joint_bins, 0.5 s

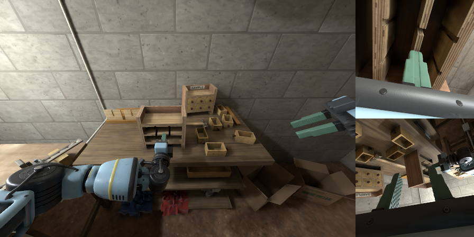R joints 90 82 -42 102 121 -79 -41, 477 -382 1097, 31 63 -71, -89 45 1, 44. L joints 95 22 -100 100 -26 -82 14, 631 56 927, 100 -2 0, 0 0 100, 0. Torso joints 406. Base. Head -1 35. Camera 202 -2 1330, 82 -2 -57, -2 -100 0

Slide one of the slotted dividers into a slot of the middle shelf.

128 128 128 128 128 128 128 102 126 139 128 158 132 112 124 0 128 128 128 128 128 128
